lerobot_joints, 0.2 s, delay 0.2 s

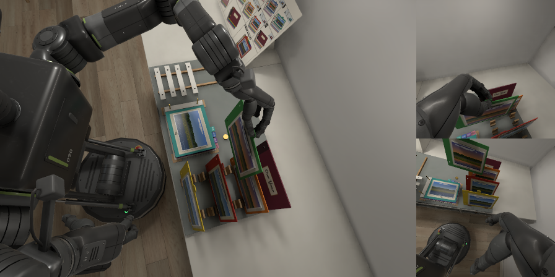R joints 131 64 -72 130 127 -102 84, 251 -190 1104, -43 22 -88, 90 -1 -44, 96, tips 15 -12 123, 23 106 124, 6 106 125, -10 40 66, -22 39 60. L joints 108 34 -73 98 73 -77 100, 571 46 1103, 11 -60 -79, -93 -34 13, 0, tips 15 -42 124, 24 -53 125, 6 -54 125, -10 -42 57, -22 -42 51. Torso joints 214. Base. Camera 426 -155 1592, 6 33 -94, 99 8 9
{"right_j1.pos": 131.3, "right_j2.pos": 64.1, "right_j3.pos": -72.1, "right_j4.pos": 130.5, "right_j5.pos": 126.9, "right_j6.pos": -101.5, "right_j7.pos": 83.7, "right_grip.pos": 100, "right_thumb_x.pos": 15.1, "right_thumb_y.pos": -12.3, "right_thumb_z.pos": 123.0, "right_index_x.pos": 23.3, "right_index_y.pos": 105.6, "right_index_z.pos": 124.3, "right_middle_x.pos": 5.9, "right_middle_y.pos": 106.3, "right_middle_z.pos": 125.3, "right_ring_x.pos": -9.8, "right_ring_y.pos": 40.4, "right_ring_z.pos": 66.0, "right_little_x.pos": -21.5, "right_little_y.pos": 38.6, "right_little_z.pos": 60.1, "left_j1.pos": 108.0, "left_j2.pos": 34.2, "left_j3.pos": -73.3, "left_j4.pos": 97.8, "left_j5.pos": 72.8, "left_j6.pos": -77.4, "left_j7.pos": 99.8, "left_grip.pos": 0, "left_thumb_x.pos": 15.1, "left_thumb_y.pos": -41.6, "left_thumb_z.pos": 123.9, "left_index_x.pos": 23.6, "left_index_y.pos": -53.2, "left_index_z.pos": 125.5, "left_middle_x.pos": 6.1, "left_middle_y.pos": -53.9, "left_middle_z.pos": 124.7, "left_ring_x.pos": -10.3, "left_ring_y.pos": -41.6, "left_ring_z.pos": 56.7, "left_little_x.pos": -21.8, "left_little_y.pos": -41.6, "left_little_z.pos": 51.3, "t1.pos": 214.1, "forward.pos": 0.0, "left.pos": 0.0, "turn_left.pos": 0.0}

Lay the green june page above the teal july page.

{"right_j1.pos": 131.5, "right_j2.pos": 64.0, "right_j3.pos": -72.0, "right_j4.pos": 130.3, "right_j5.pos": 127.0, "right_j6.pos": -101.7, "right_j7.pos": 83.7, "right_grip.pos": 100, "right_thumb_x.pos": 14.9, "right_thumb_y.pos": -12.0, "right_thumb_z.pos": 123.1, "right_index_x.pos": 23.3, "right_index_y.pos": 105.6, "right_index_z.pos": 124.3, "right_middle_x.pos": 5.4, "right_middle_y.pos": 106.3, "right_middle_z.pos": 125.3, "right_ring_x.pos": -9.9, "right_ring_y.pos": 40.4, "right_ring_z.pos": 66.5, "right_little_x.pos": -20.9, "right_little_y.pos": 38.4, "right_little_z.pos": 60.4, "left_j1.pos": 111.5, "left_j2.pos": 39.6, "left_j3.pos": -69.4, "left_j4.pos": 92.0, "left_j5.pos": 85.5, "left_j6.pos": -83.2, "left_j7.pos": 90.8, "left_grip.pos": 0, "left_thumb_x.pos": 17.4, "left_thumb_y.pos": -58.9, "left_thumb_z.pos": 116.4, "left_index_x.pos": 22.1, "left_index_y.pos": -44.6, "left_index_z.pos": 121.4, "left_middle_x.pos": 5.3, "left_middle_y.pos": -46.8, "left_middle_z.pos": 121.5, "left_ring_x.pos": -10.6, "left_ring_y.pos": -41.6, "left_ring_z.pos": 56.8, "left_little_x.pos": -21.6, "left_little_y.pos": -42.1, "left_little_z.pos": 50.6, "t1.pos": 213.0, "forward.pos": 0.0, "left.pos": 0.0, "turn_left.pos": 0.0}
